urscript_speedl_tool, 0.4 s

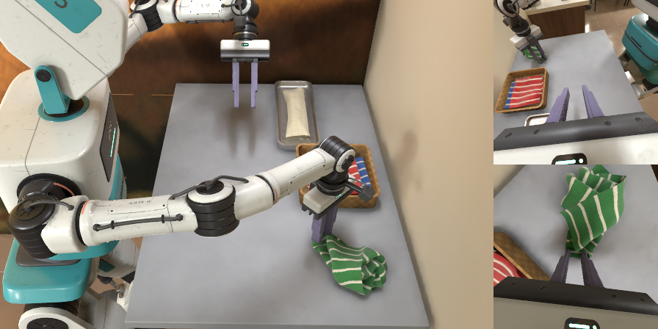R 184 924 737, -1 100 -1, -72 -1 -69, 28. L -4 759 1045, 0 71 -71, -100 0 1, 33. Base. Camera 938, 0 68 73, 100 0 0

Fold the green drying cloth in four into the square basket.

speedl(in_tool([-0.001, 0.004, -0.002, -0.11, -0.01, 0.00]), a=5) # right
rq_move(174) # right
speedl(in_tool([0.000, 0.000, 0.000, 0.00, 0.00, 0.00]), a=5) # left
rq_move(189) # left
set_base([0.000, 0.000, 0.000])
